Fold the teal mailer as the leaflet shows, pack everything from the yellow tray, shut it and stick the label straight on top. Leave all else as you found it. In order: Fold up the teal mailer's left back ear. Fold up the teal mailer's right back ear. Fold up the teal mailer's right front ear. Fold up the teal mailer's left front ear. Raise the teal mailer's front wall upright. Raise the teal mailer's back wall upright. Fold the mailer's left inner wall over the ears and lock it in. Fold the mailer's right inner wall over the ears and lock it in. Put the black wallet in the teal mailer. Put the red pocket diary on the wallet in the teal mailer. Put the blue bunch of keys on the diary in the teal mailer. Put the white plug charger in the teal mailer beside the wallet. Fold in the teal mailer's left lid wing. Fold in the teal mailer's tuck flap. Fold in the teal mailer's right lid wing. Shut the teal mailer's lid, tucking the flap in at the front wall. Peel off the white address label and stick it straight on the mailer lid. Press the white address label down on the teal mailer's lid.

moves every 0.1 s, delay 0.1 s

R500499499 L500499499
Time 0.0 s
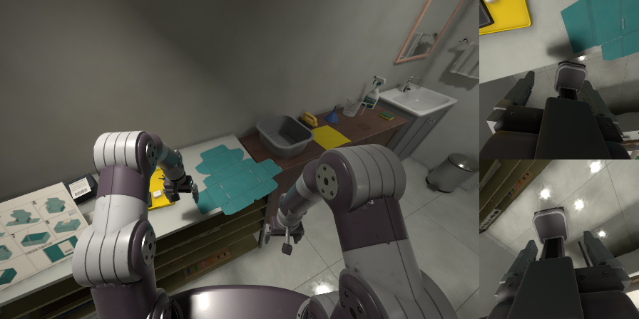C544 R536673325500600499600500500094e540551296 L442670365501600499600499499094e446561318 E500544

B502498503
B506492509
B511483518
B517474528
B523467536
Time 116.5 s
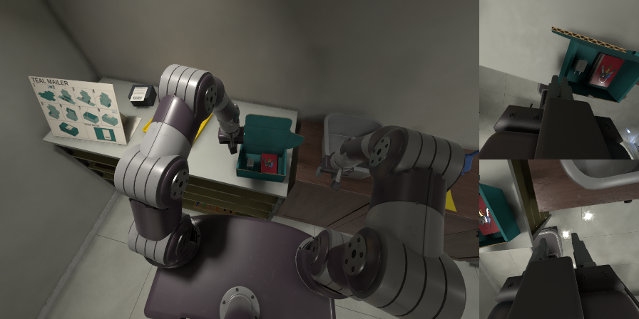C559 R584674337503599514598500481048e564563289 L493674368505600505600495494006e475561325 E509559

R445507509 L469493539511533494500
R446507509500499501500 L487493539511532494500
R445508509501499502500 L503494535510530495500
R446508509501499502500 L507496521507519497500
R448509508500499501500
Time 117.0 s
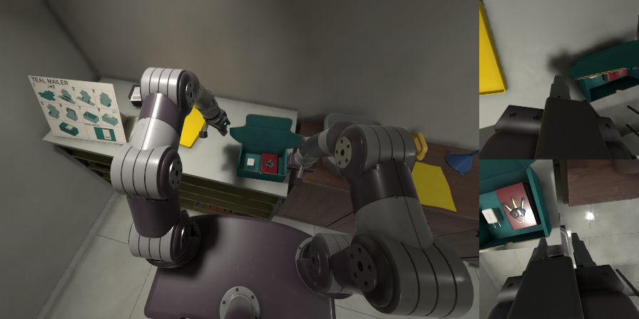C559 R556678343504599514598499483048e552565294 L483670389523596515579490439000e463565331 E509559

R459516505500499501500
R474524502 L501499498
R488525501 L506499498
R496520500 L510499497
R500511499 L509499492
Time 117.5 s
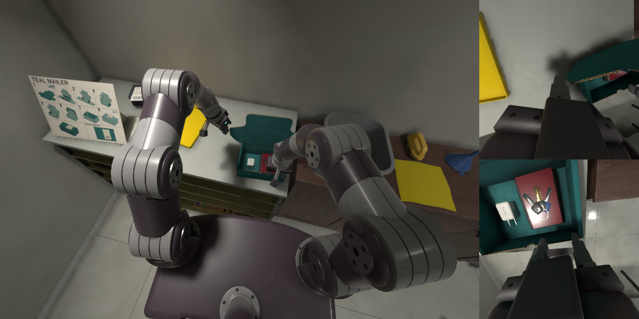C559 R538688346503599514599499484048e543572300 L485670390525595517575491435000e463566331 E509559

L505500487
R500510497499499500500 L506501482501500498500
L509501478502500497500
L514502475503498496500
Re498502510 L518504474504495494500
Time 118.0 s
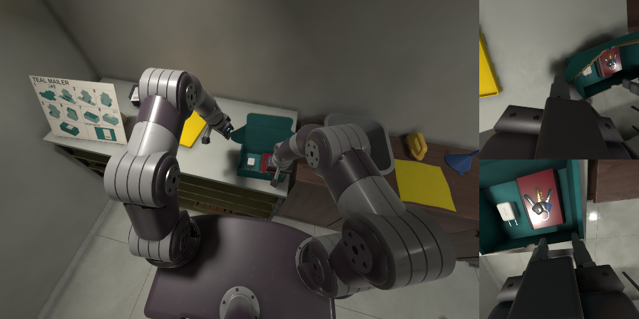C559 R538688347503599515599500483048e543573301 L488670382527594520576492435000e465563327 E509559

L520504476504491492500
L521503480503488491500
L523503487503487490500
L525503494503487489500
L528502502502485488500
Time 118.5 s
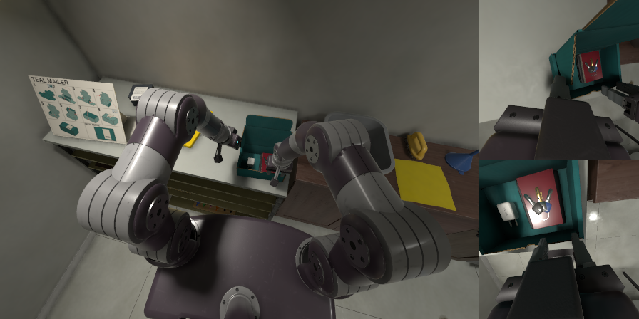C559 R537687347503599515599500484048e542571303 L499671372535588533585484450000e467564314 E509559

L529501508502485489500
L527501512500488492500
L524500515499492495500
L519499518
L513498514
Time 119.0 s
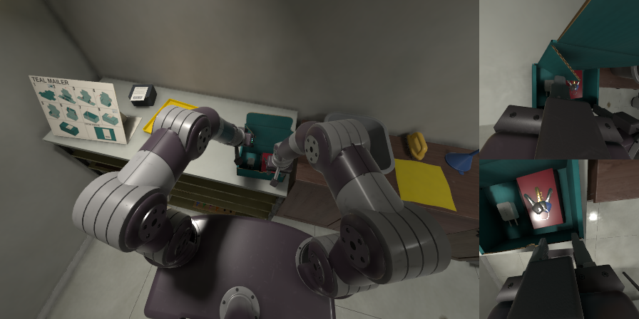C559 R537687347503599515599500483048e542571303 L512672377539582542591472469000e472571311 E509559

L502498493
L493495471499500499500
L488485462497501500500
L489474466494503501500
L495461485492506501500
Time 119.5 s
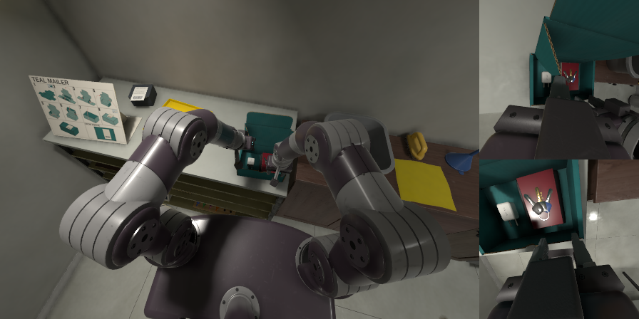C559 R537687347503599515599500484048e542571303 L512669370540582541591471470000e471568306 E509559

L500451504491509501500
L501447513492511505500
L501447515496510511500e501467499
L503451521500507514500
L506458530502505516500
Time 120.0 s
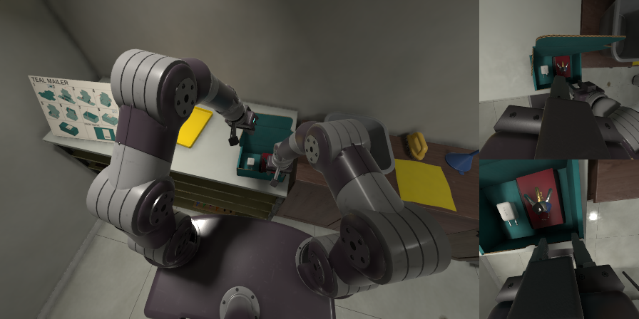C559 R537688347503599515599500484048e542571303 L512640370536590525588477458000e470544308 E509559

L509479538503502517500
L511498541503500516500
L508505528502500511500
hold
hold
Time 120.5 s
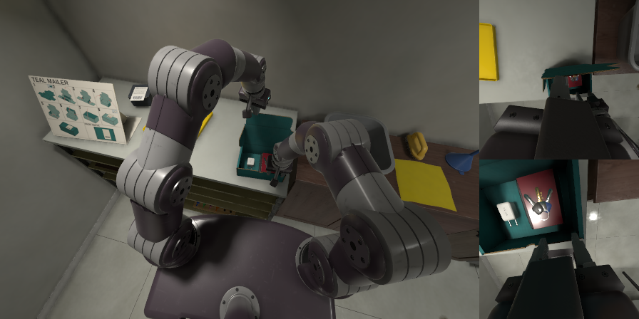C559 R537688347503599515599500484048e542571302 L516634386514595527589500454000e478548315 E509559

hold
L502505503
L504511505
L502510499500501500500
L499505489
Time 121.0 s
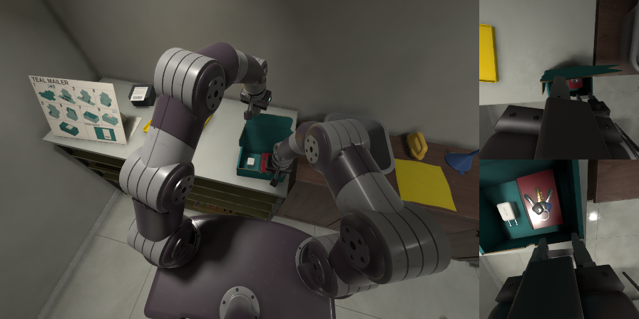C559 R537688347503599515599500484048e542571303 L517636387514595527589500454000e480549317 E509559

L496505479500502500500
L496508473500503500500
L496513472500502500500
L496518475500502499500
L497525477499502499500
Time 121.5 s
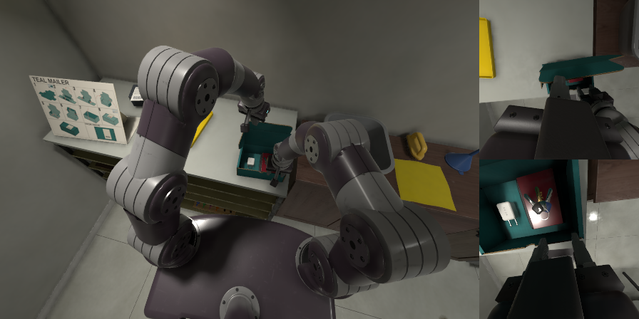C559 R538688347503599515599500484048e542571304 L515639376516594529587501451000e478545311 E509559

L497533479499502500500
L499538486500502500500
L500537493
L499533499500500499500
L498526505500499499500
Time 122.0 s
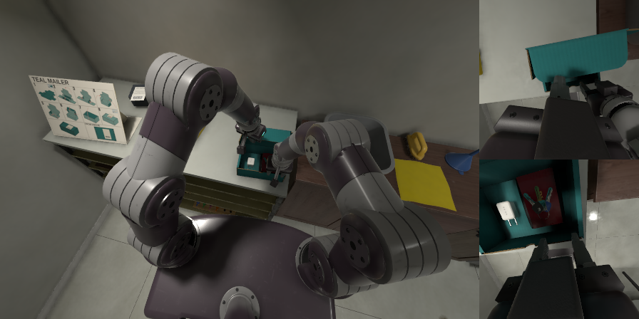C559 R537688347503599515599500484048e542571303 L514655367517594529586500449000e479547310 E509559

L498521509500499500500
L499517507500500500500
L497508495500510500500
L494499481500520500500
L488496477500526499500
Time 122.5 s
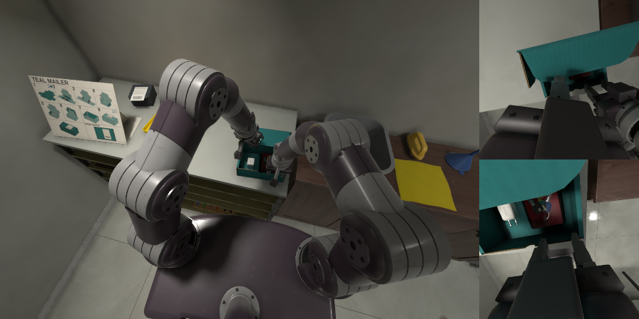C559 R537688347503599514599500484048e542571303 L512663367521594528581499441000e480552315 E509559

L471502486500530499500
L457509496501534499540
L454516506501535498540
L460525511500536498540
L479538514500536499540
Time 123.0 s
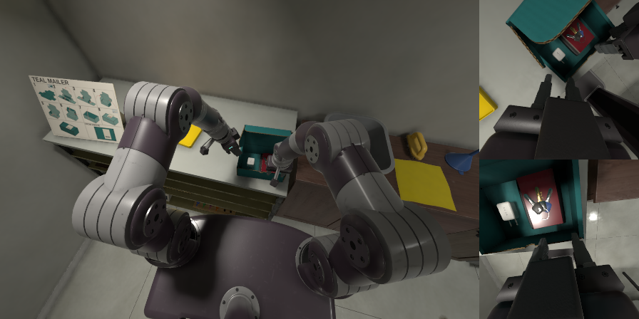C559 R538688347503599515599500484048e542571303 L497665363535593514540499409030e466558311 E509559

L500545514501534499540
L517540509501528499517
L523531504501520499500
L516526502502510500500
L506522501
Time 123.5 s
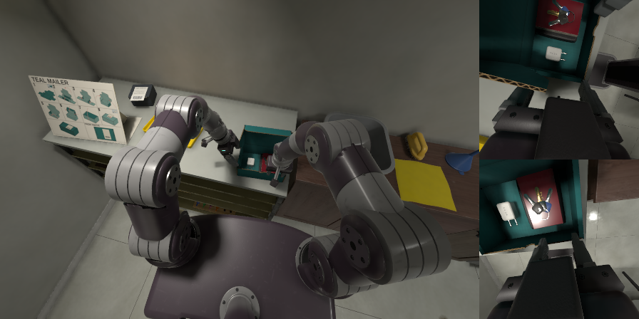C559 R537688347503599515599500484048e542571303 L498687367540591492484499401086e466579328 E509559

L501513500
L501514500
hold
hold
R512495498
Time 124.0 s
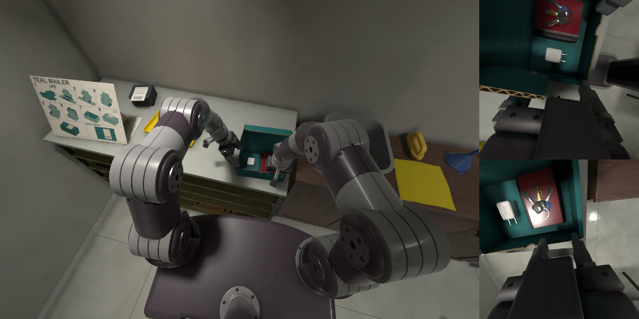C558 R537688348503599515599500484048e542572304 L498688369541591493483500401086e466582331 E509559

R524482497
R538476508500498500500 L502513500501500502500
R547479519501496500528
R551483525503491501500
R553485528505485502500
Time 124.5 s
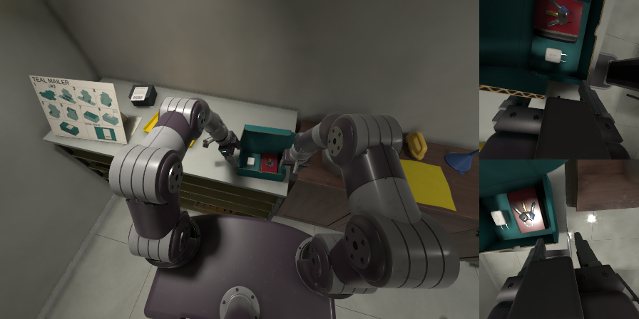C559 R554678351501599516599501489074e550565302 L498688368542591492483499401086e466582330 E509559

R554486528505483502500
R552486529506483501500
R544487535506483501500
R534489542507483502500
R517493545507483502500
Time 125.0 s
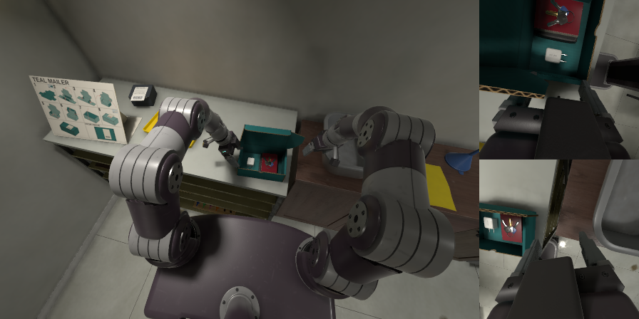C559 R579671367490596525598506520076e566568304 L498688368541591493483499401086e466582330 E509559

R502497543506484502500
R492499529504490501500
R489499512502496500500
R489500499
R491501491
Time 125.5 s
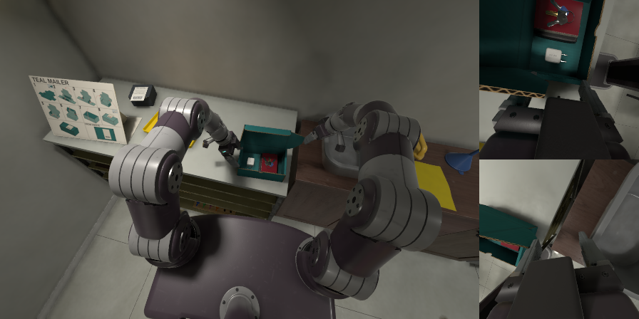C559 R579670381482594528592506539076e570575312 L498688368541591492483499401086e466582330 E509559

R489503485501500501500
R485504482503500501500
R480506482504502502500
R478506485505500503500
R477502492502486501500
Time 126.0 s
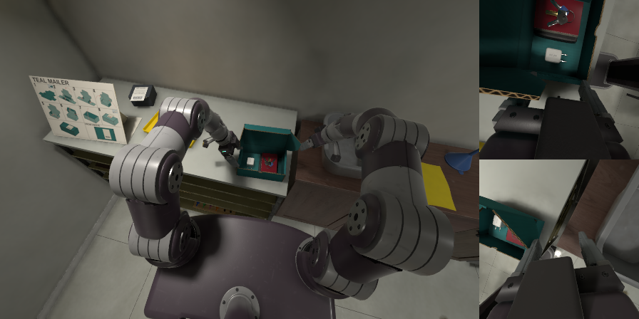C558 R572670372481592534592505538076e566571305 L498688369541591493483499401086e466582330 E509559

R476498500499471497500
R476493506503464494500
R478490508508464494500e493504498 Le503507502
R478488509510465494500
R478487509511465493500
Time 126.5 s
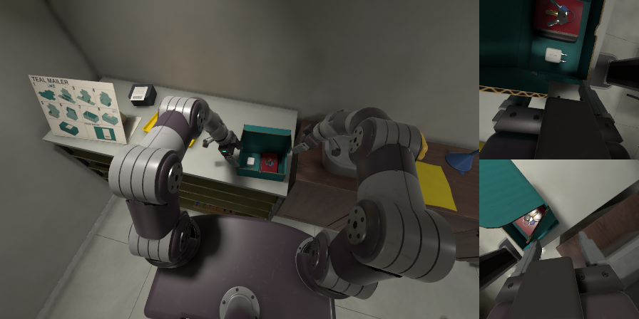C559 R562667372472592529564496577076e563571303 L498687368541591492483499401086e466581330 E509559

R479490509512466492500
R481497504511468491480
R485507491509476492500
R488517478507484495500
R488528469503491498500
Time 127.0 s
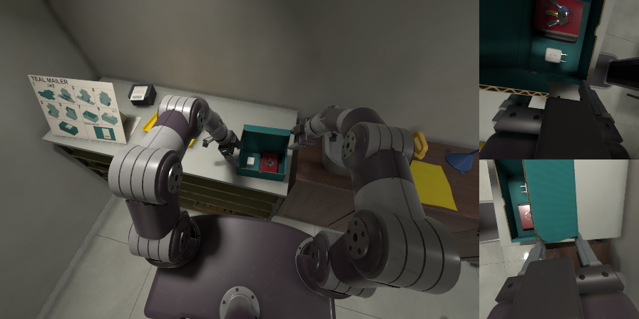C559 R552663373470590532507469595060e558571301 L498687368541591492482500402085e466581330 E509559

R484536465498494499500e497508493
R490528479497497500500e500504503
R494526485494499500500
R498524488494499500500e502506511 Le503506499
R499521490494499501500
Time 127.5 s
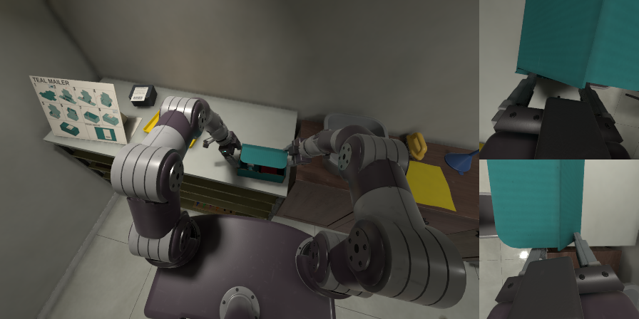C559 R548678360468591528499470595057e558574297 L498688368541591492483498401086e466582331 E509559

R499518492495498501500
R501512494496498500500
R510497498496501499500
R519481501496504500500
R523467503497507500500
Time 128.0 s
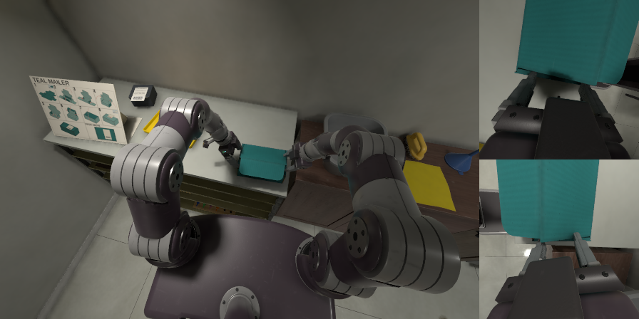C559 R550682357468592522497475597056e559576300 L498689368541591492483498401086e466582330 E509559

R522459504496509500500
R513454502496510500500
R502452501496509500500
R496455500497508499500
R496463500498506500500
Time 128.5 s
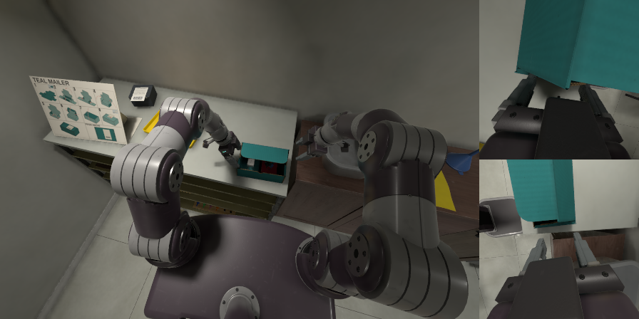C559 R557657358471593522512481597056e560563294 L498689368541591492484498401086e466582331 E509559

R497478501498503500500
hold
hold
hold
hold
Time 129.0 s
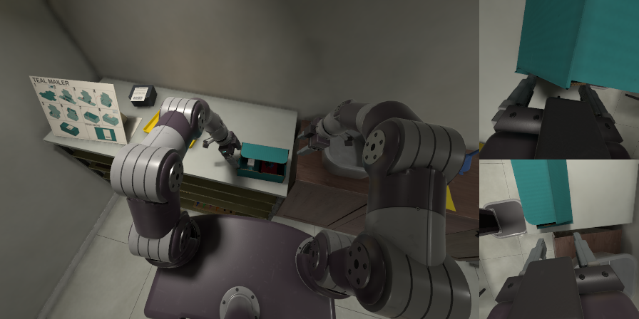C559 R556650357472594522516482597056e558557290 L498689368541591492484498401086e466582330 E509559

hold
R501501502
R501501503
hold
R500501502
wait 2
R483504503499501501500
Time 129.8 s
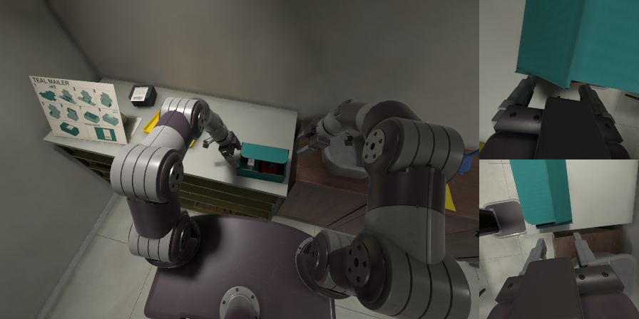C559 R557650358472594522516482597056e558557290 L498689368541591492484498401086e466582330 E509559

R466508505498501501500
R455511506497501500500
R451511506496501501500
R453511506496501501500
R460511505498501501500
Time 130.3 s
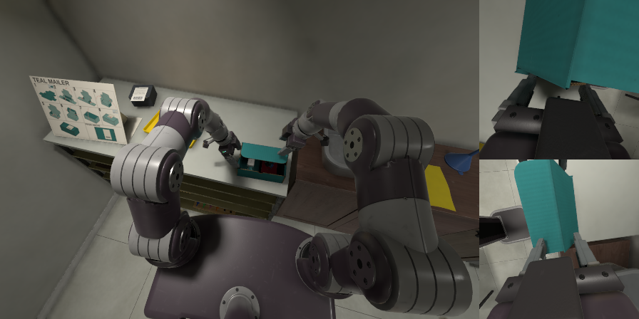C559 R537654360472595517518488598056e552558294 L498689368541591492484498401086e466582330 E509559

R476514504499501501500
R492519502
R500523503
R501525505
R501523508498500501500
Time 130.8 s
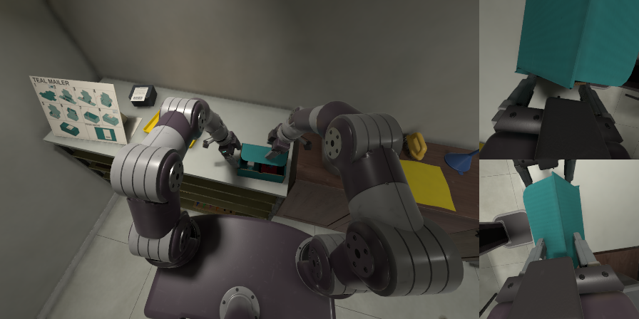C559 R528664361472595516519490598056e548563300 L498689368541591492484498401086e466582331 E509559

R501521508497500501500
R500522503501500500500
R498524495506500499500
R498521492513500497500
R498517492518500496500e496504478
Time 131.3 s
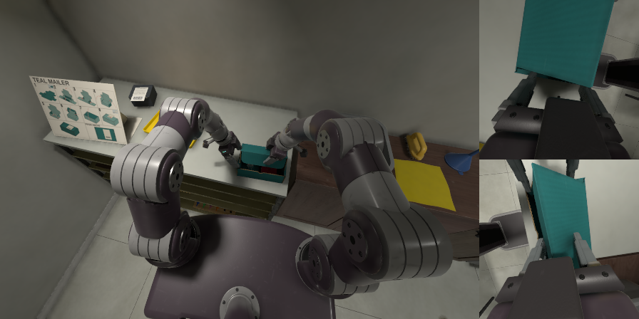C559 R528676361472594519519487597057e548570304 L498689368541591492484498401086e466582330 E509559

R499512493517500497500
R499509495514500498500e498510476
R499508494509500498513e498506487 L501511500
R499507491497500499500 L500502500
R498506490487500502512 L495492501
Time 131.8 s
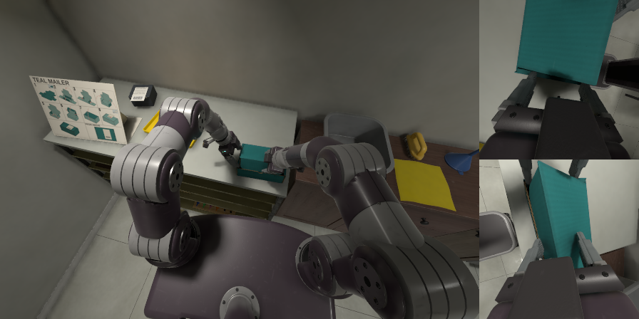C559 R527681356476588541518462591071e546574293 L498688368541591492484498401086e466582331 E509559

R497510488482500504500 L483480504
R497513488482500504503 L474474505
R497515489484500503500 L482483501
R498514492487500503500 L494494499
R500512496492500502500
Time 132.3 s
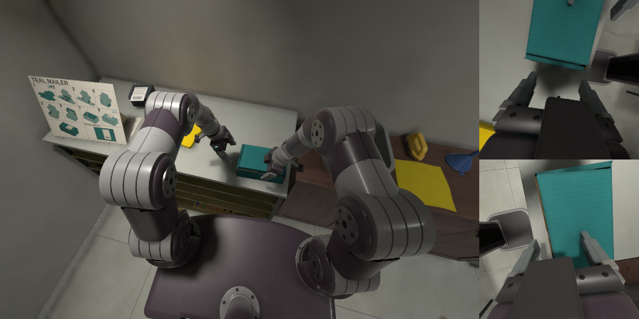C559 R526686351472595516519490598084e546569309 L490681369540591493483500401086e462576326 E509559

R500510497
R500506498
hold
hold
hold
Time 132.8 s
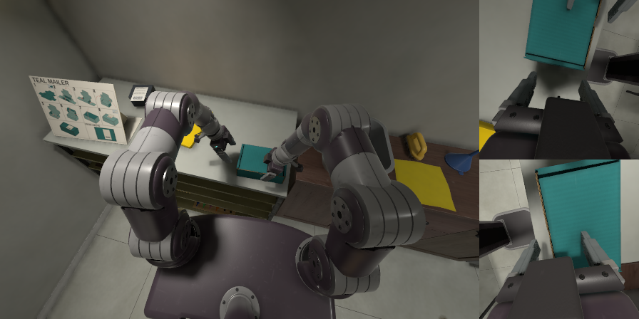C559 R526688351471595513519493598084e546571313 L490681369540591493483500401086e462576327 E509559

hold
hold
L502500500
hold
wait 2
R503486501497499498500 L490499506501490504500
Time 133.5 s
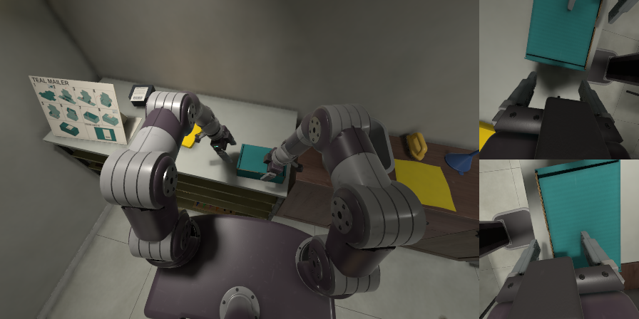C559 R526688351471595513519492598084e546571313 L491681369540591493483500401086e462576327 E509559

R508470508495499495500 L479498513503480508500
R519472526495499493500 L471497516505473510500
R532486541495499491460 L468497517506469509474
R541494550496499489460 L467497519507467507500
R543496552496499489460 L467498520508467506500
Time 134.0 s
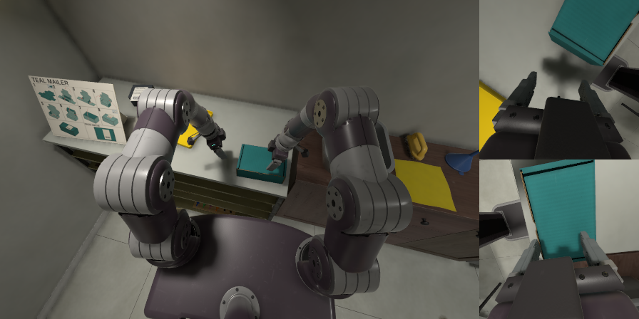C559 R534679361480598506517497599067e548565318 L479680376528595511520506402075e460571324 E509559

R539495547497500490479 L466498519509467504500
R532495539498500492500 L468498517509469501500
R519496523 L480498510506480500500
R508498507 L492499503
hold
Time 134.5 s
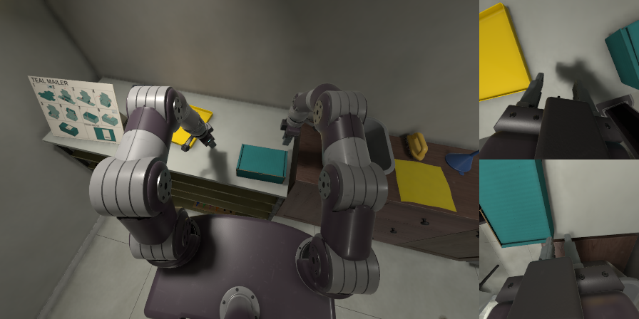C559 R551678382494600500515501599022e553576327 L464679385510593534567519428060e457569322 E509559

R501499499
hold
hold
R500499499
R500498498
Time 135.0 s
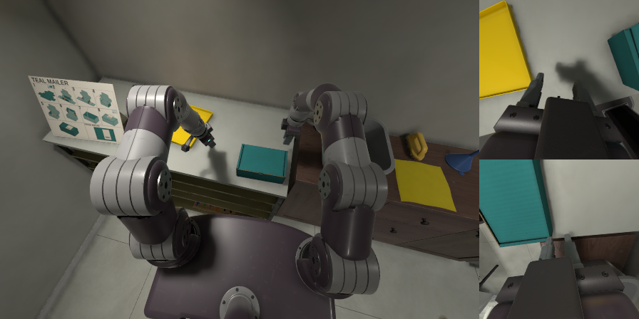C559 R552678383494600501515500599022e553577328 L463679385510593535567520428060e457569323 E509559

hold
R500499498
hold
hold
B501503500
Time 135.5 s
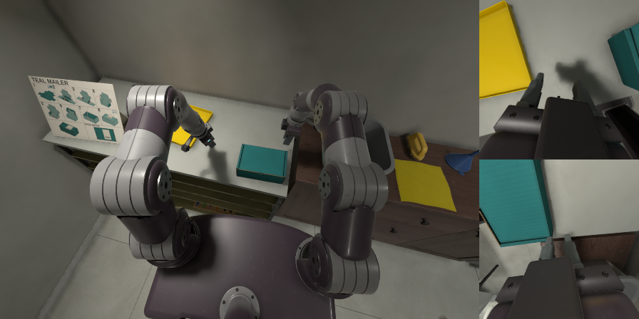C559 R552677382494600501515500599022e553576327 L463679385510593535567520428060e457569323 E509559

B505513498
B510527496
R496499501500500499500 B514540495
B517549495
B520554494
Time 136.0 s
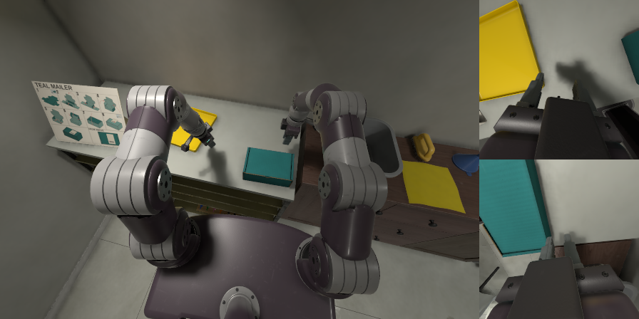C559 R550677383494600501516500599022e553576327 L462679386509593535567520428060e457569323 E509559

B521555493
B519552494
B516546495
L502498497 B513535496
B508522497
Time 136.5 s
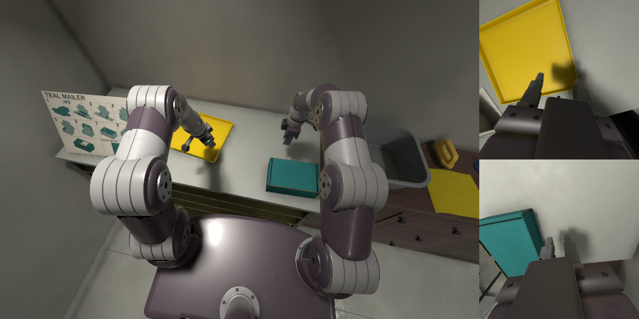C559 R552677382495600501515500599022e556576325 L464680385510593535567519428060e460569321 E509559

hold
hold
hold
hold
hold
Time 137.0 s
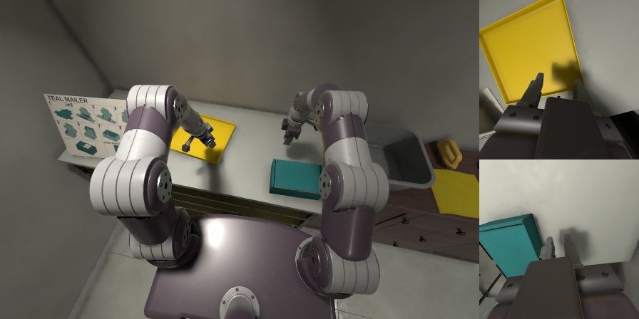C559 R551677383494600501516500599022e552576328 L463679385509593535567520428060e456569323 E509559

R497500501
hold
hold
hold
hold
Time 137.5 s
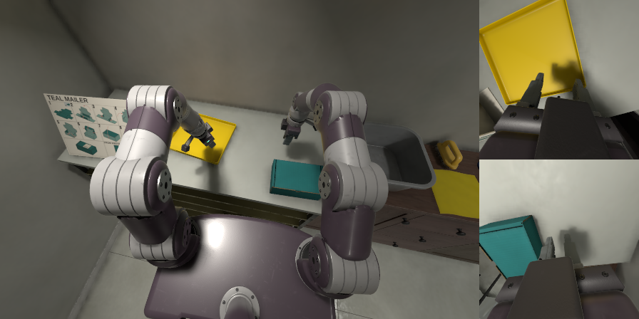C559 R551677382495600501515500599022e553576327 L463679385510593535567520428060e457569323 E509559

L489499506503487497500
L478498513505473494500
L471497517508465492500
L468497519510461491500
L466497519511460490500
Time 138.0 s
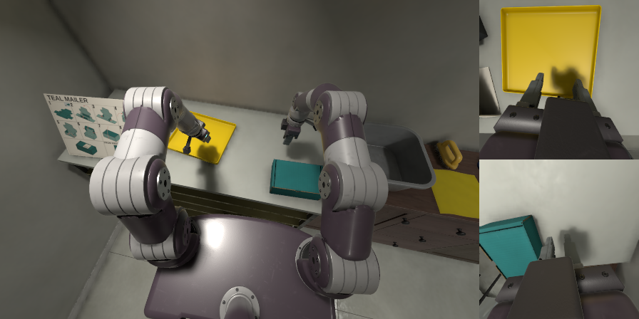C559 R552677383495600501515500599022e553576327 L454679391502589545591517463060e455570323 E509559

L466497519512461488500
L466498520514461487500
L467499520516462487500
L467500520517464486500
L466500520519465485500
